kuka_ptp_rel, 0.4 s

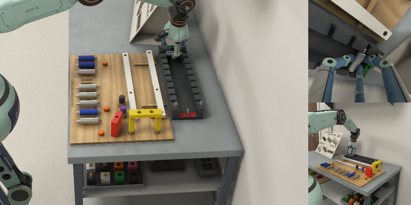R joints -18 67 43 12 63 -79, 654 271 904, -1 22 -98, -3 98 22, 22, tips 0 -23 147, 14 9 145, -14 9 145. Torso joints 320. Base. Camera 340 -1303 1951, 13 77 -63, 99 -11 6

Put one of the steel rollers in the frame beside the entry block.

PTP_REL {A1 -0.01, A2 -0.02, A3 -0.05, A4 -0.01, A5 0.07, A6 0.02}
GRIP(27.0)
SET_thumb({thumb_x 0.0, thumb_y -4.4, thumb_z 0.7})
SET_index({index_x 2.4, index_y 1.8, index_z 0.1})
SET_middle({middle_x -2.5, middle_y 1.3, middle_z 0.0})
